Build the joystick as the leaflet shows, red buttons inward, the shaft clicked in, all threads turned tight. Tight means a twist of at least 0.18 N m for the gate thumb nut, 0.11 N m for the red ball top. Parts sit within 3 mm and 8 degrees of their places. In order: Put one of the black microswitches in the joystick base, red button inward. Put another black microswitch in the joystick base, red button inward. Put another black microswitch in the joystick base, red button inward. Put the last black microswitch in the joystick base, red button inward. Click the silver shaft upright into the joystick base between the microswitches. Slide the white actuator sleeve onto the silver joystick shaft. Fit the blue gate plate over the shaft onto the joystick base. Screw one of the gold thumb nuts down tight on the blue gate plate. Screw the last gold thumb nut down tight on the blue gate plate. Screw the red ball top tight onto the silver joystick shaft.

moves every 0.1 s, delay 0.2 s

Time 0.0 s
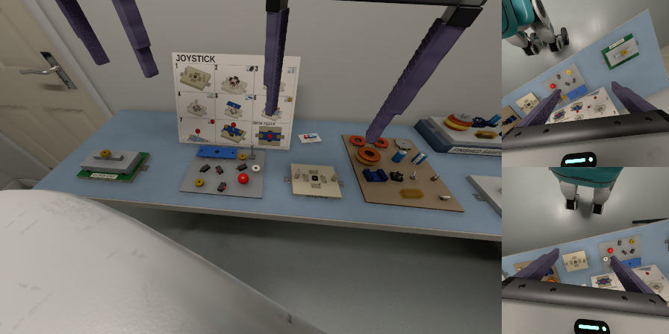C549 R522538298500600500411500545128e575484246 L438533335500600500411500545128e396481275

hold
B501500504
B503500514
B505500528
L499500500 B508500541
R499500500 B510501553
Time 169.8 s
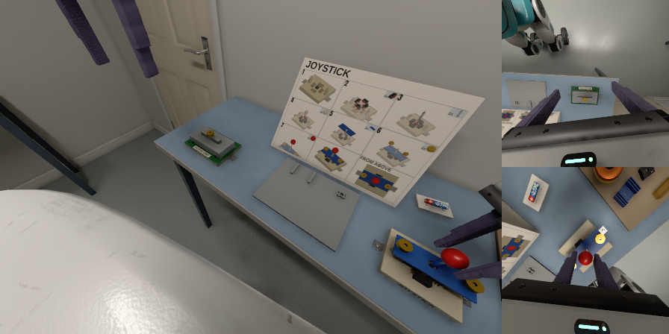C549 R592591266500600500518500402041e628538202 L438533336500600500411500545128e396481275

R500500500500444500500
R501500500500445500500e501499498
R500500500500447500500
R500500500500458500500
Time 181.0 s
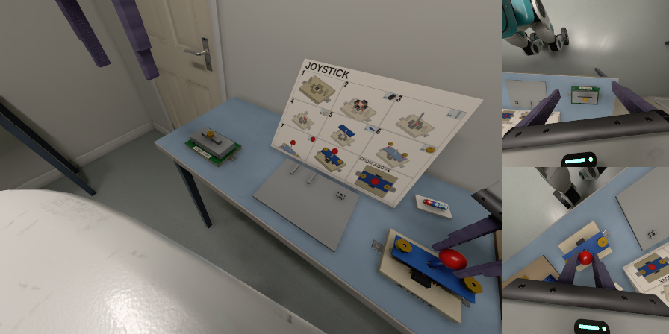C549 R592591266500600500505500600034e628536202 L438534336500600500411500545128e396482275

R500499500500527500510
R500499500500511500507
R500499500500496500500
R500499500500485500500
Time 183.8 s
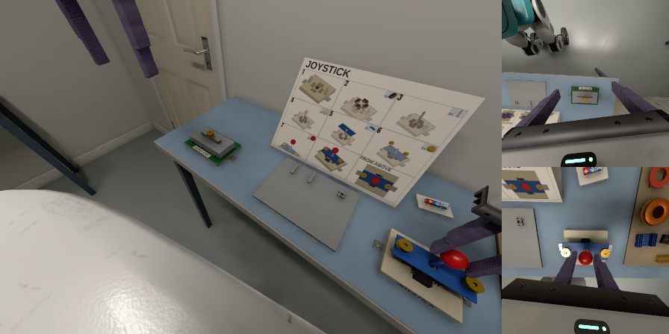C549 R592590266500600500583500445041e628538202 L438533336500600500411500545128e396481275

R500500500500472500500
R500500500500487500500
hold
hold
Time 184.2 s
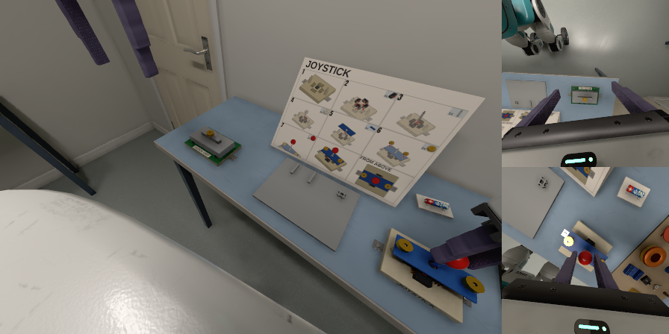C549 R592590266500600500599500485041e628539202 L438533336500600500411500545128e396481275

R500500500500501500497
hold
hold
hold
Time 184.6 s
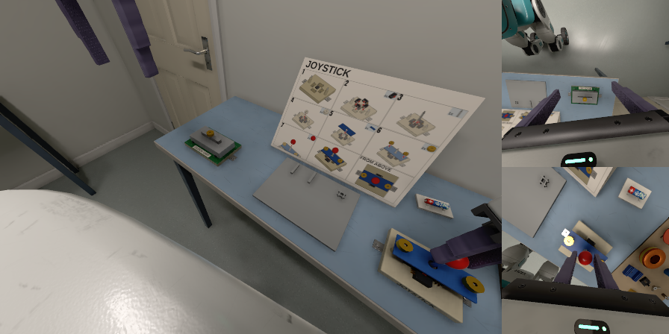C549 R592590266500600500599500484041e628539202 L438533336500600500411500545128e396481275

R500500500500500500496
hold
R500500500500500500497
hold
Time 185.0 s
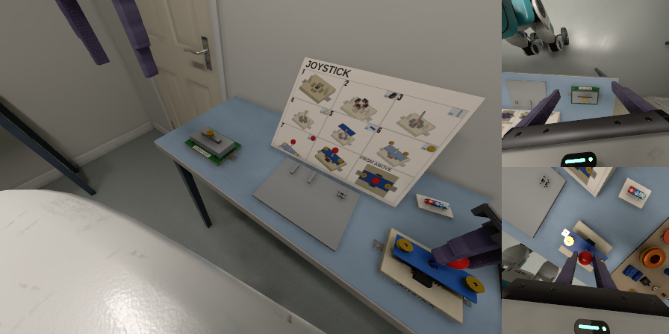C549 R592590266500600500599500484037e628539202 L438533336500600500411500545128e396481275

R500500500500500500497
hold
R500500500500502500500
R500500500500512500496
R500500500500524500509
R500500500500538500500
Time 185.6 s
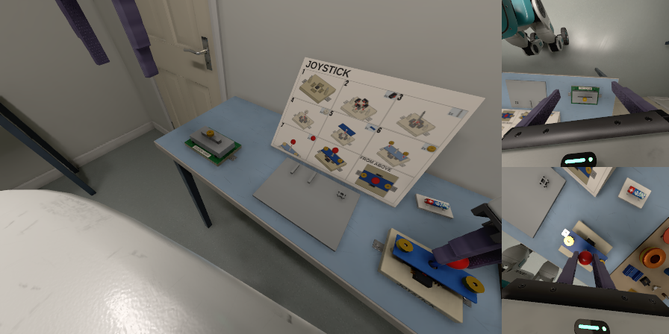C549 R592590266500600500598500481034e628539202 L438533336500600500411500545128e396481275

R500500500500550500500
R500500500500555500500e500495500
R500500500500555500500
R500500500500555500500
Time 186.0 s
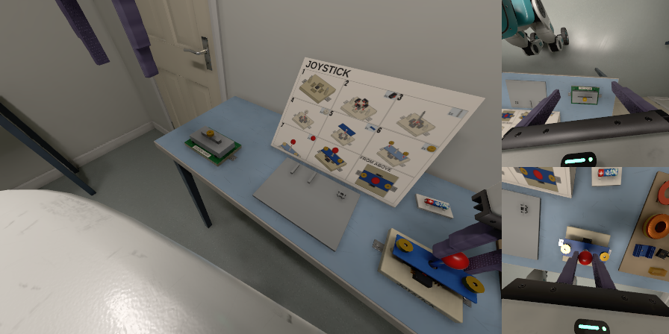C549 R592590266500600500569500427034e628538202 L438533336500600500411500545128e396481275

R500500500500555500500
R500500500500555500500
R500500500500555500500
R500500500500556500500e500496501
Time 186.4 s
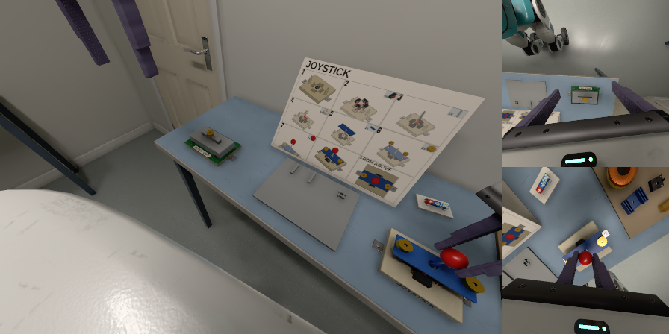C549 R592590266500600500492500400034e628538202 L438533336500600500411500545128e396481275

R500500500499556500500
R500500500500555500500
R500500500500555500500
R500500500500555500500
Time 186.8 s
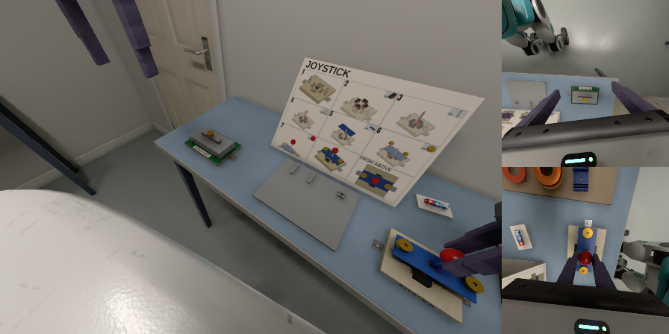C549 R592591266500600500421500439034e628537202 L438533336500600500411500545128e396481275

R500500500500555500500e501498501
R500500500500556500500
R500500500500556500500
R500500500500555500500e500497500
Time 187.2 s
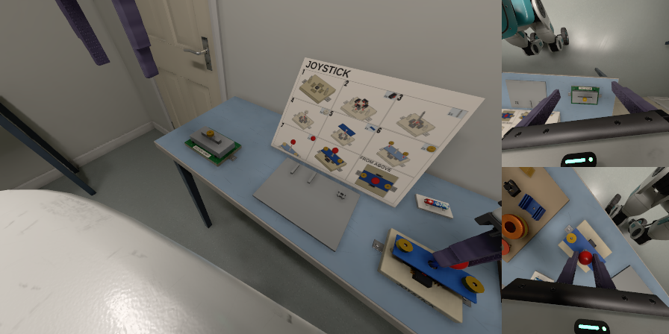C549 R592591266500600500402500518034e628537202 L438533336500600500411500545128e396481275

R500500500500555500500
R500500500500555500500
R500500500500555500500
R500500500500556500500e500497499 Le500501500
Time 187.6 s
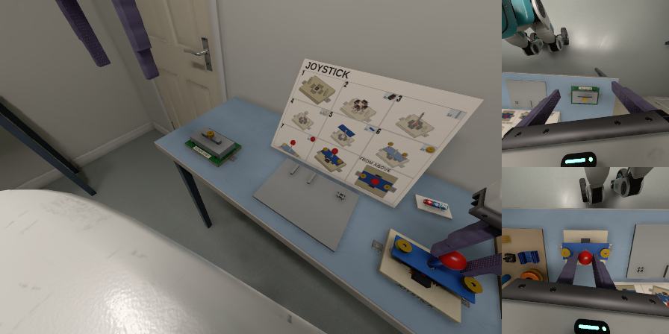C549 R592591266500600500447500585034e628537202 L438534336500600500411500545128e396482275

R500500500500554500500
R500500500500544500500
R500500500500532500510
R500500500500517500507
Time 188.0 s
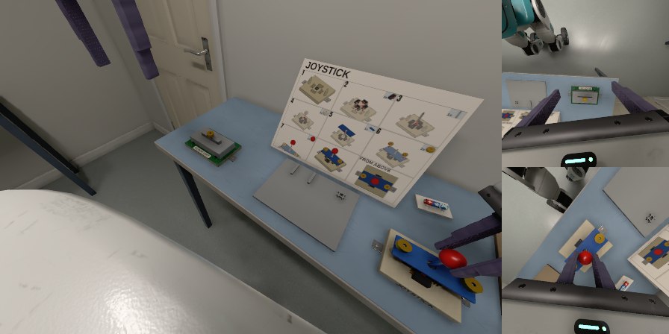C549 R592591266500600500525500597034e628536202 L438534336500600500411500545128e396482275

R500500500500503500500
R500499500500491500500
R500499500500480500500
R500500500500465500500
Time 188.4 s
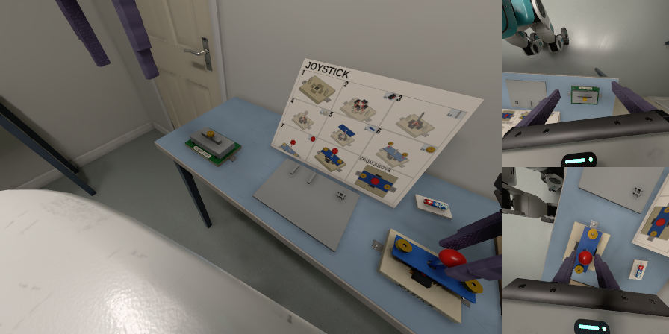C549 R592591266500600500542500591044e628536202 L438534336500600500411500545128e396482276

R500500500500452500500e500499499 Le500501500
R500500500500446500500
R500500500500445500500
R500500500500445500500
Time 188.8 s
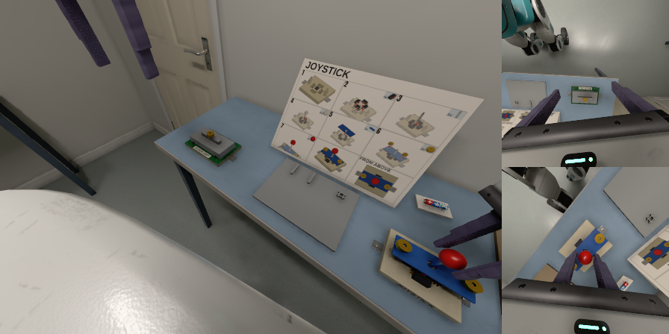C549 R592591266500600500486500599041e628536202 L438533336500600500411500545128e396482276

R500500500500444500500
R500501500500444500500e500500501
R500500500500445500500
R501500500500445500500
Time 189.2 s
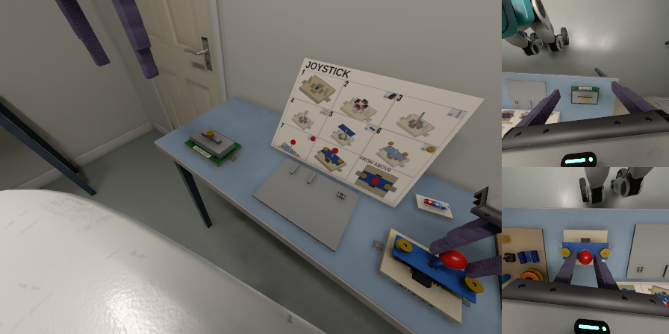C549 R592591266500600500417500555041e628537202 L438533336500600500411500545128e396482276

R500500500500445500500
R500500500500445500500e500499502
R500500500500445500500
R500500500500445500500
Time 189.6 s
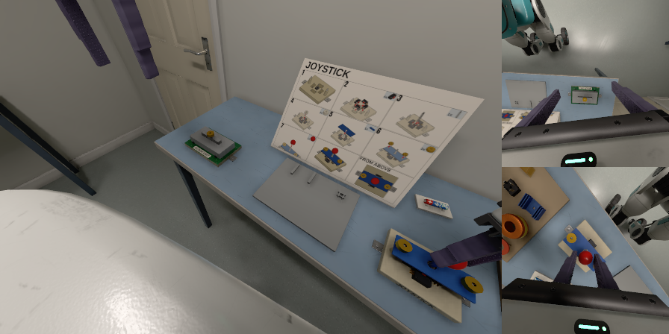C549 R592591266500600500403500476041e628538202 L438534336500600500411500545128e396482276

R500500500500444500500
R500500500500444499500
R500500500500445500500e501497500
R500500500500445500500
